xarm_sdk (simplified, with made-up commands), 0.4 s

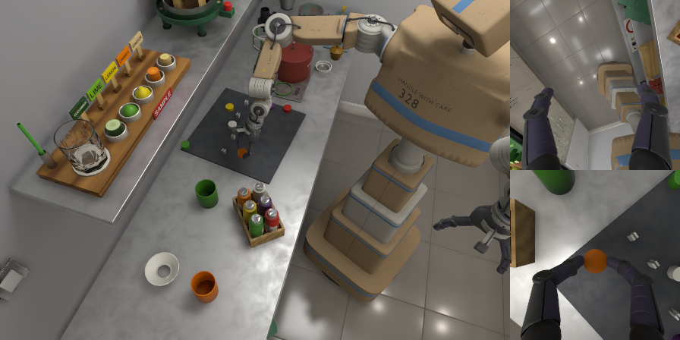R 414 -494 105, 31 -14 -94, -39 -92 0, 31, tips 0 -24 145, 0 24 146. L 455 279 487, 0 0 -100, 0 -100 0, 126, tips 0 75 146, 0 -74 147. Base. Camera 1007 155 1260, -40 -39 -83, -69 73 -1
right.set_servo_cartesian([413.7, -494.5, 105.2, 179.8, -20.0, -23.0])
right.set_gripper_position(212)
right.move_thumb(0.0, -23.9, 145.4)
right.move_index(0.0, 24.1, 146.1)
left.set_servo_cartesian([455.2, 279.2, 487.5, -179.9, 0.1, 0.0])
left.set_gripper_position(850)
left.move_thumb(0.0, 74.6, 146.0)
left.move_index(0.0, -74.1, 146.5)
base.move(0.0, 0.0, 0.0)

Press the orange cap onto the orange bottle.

right.set_servo_cartesian([473.6, -430.5, 145.6, 179.9, -19.9, -10.7])
right.set_gripper_position(113)
right.move_thumb(0.0, 0.5, 135.2)
right.move_index(0.0, -11.5, 129.4)
left.set_servo_cartesian([454.7, 279.0, 487.6, -179.9, 0.1, 0.0])
